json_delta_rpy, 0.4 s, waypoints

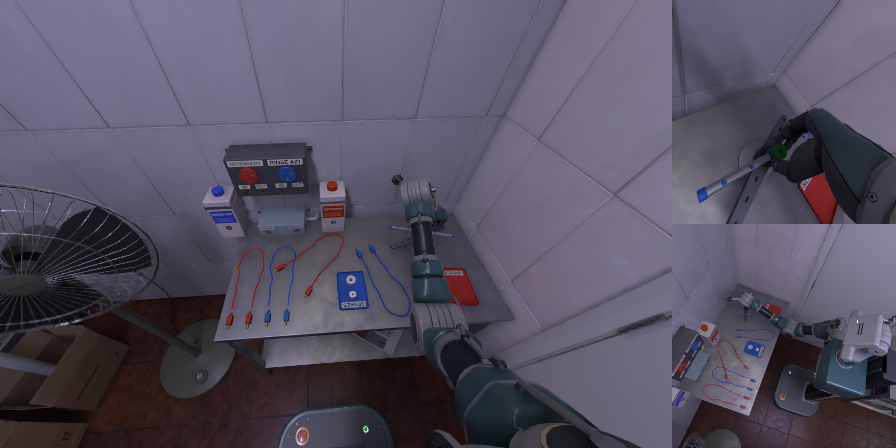R 626 -347 99, -1 -1 -100, 38 -93 0, 18, tips 16 29 124, 25 62 126, 6 61 125, -10 40 59, -21 40 53. Base. Camera 133 -8 679, 67 -5 -74, -8 -100 0

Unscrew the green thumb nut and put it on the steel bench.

{"arm": {"position": {"x": -0.7, "y": 0.6, "z": 0.9}, "rotation": {"roll": 0.6, "pitch": -0.6, "yaw": 52.3}, "grip": 0.01, "thumb": {"thumb_x": -2.0, "thumb_y": 22.1, "thumb_z": -7.1}, "index": {"index_x": -3.0, "index_y": -13.8, "index_z": -5.0}, "middle": {"middle_x": -0.1, "middle_y": -7.4, "middle_z": -2.6}, "ring": {"ring_x": -1.0, "ring_y": 1.7, "ring_z": -2.6}, "little": {"little_x": -0.2, "little_y": 1.7, "little_z": -2.2}}, "base": {"forward": -0.1, "left": 0.0, "turn_left": 0.0}}
